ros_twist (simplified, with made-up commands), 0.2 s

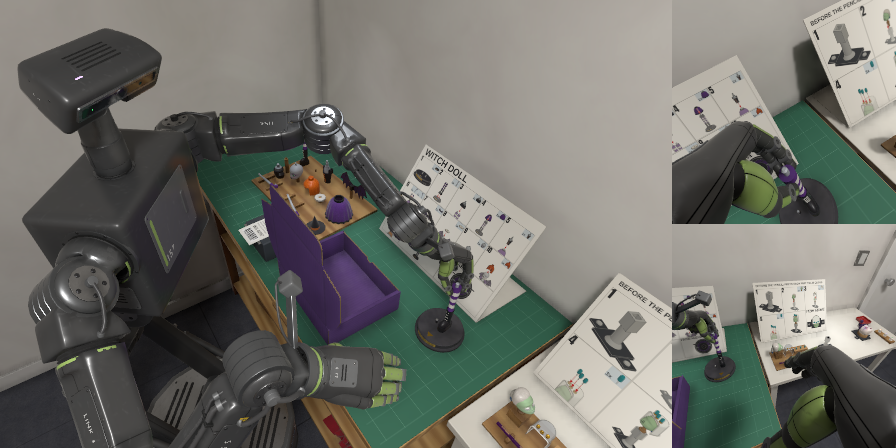R 473 -235 348, 1 51 -86, 100 0 1, 96, tips 15 -12 123, 21 106 124, 4 106 125, -13 107 122, -28 104 102. L 676 68 182, 15 -25 -96, -85 -53 0, 11, tips 15 -32 124, 24 -59 126, 6 -57 125, -10 -43 56, -22 -42 51. Base. Camera 485 -584 954, -9 73 -68, 99 11 -1

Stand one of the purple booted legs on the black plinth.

right_twist: {linear: {x: 0.000, y: 0.000, z: 0.000}, angular: {x: 0.00, y: 0.00, z: 0.00}}
right_gripper: {position: 0.096}
right_thumb: {thumb_x: 0.000, thumb_y: 0.000, thumb_z: 0.000}
right_index: {index_x: 0.000, index_y: 0.000, index_z: 0.000}
right_middle: {middle_x: 0.000, middle_y: 0.000, middle_z: 0.000}
right_ring: {ring_x: 0.000, ring_y: 0.000, ring_z: 0.000}
right_little: {little_x: 0.000, little_y: 0.000, little_z: 0.000}
left_twist: {linear: {x: -0.001, y: -0.002, z: -0.031}, angular: {x: 0.02, y: -0.01, z: 0.00}}
left_gripper: {position: 0.000}
left_thumb: {thumb_x: 0.000, thumb_y: 0.000, thumb_z: 0.000}
left_index: {index_x: 0.000, index_y: 0.000, index_z: 0.000}
left_middle: {middle_x: 0.000, middle_y: 0.000, middle_z: 0.000}
left_ring: {ring_x: 0.000, ring_y: 0.000, ring_z: 0.000}
left_little: {little_x: 0.000, little_y: 0.000, little_z: 0.000}
cmd_vel: {linear: {x: 0.000, y: 0.000}, angular: {z: 0.00}}
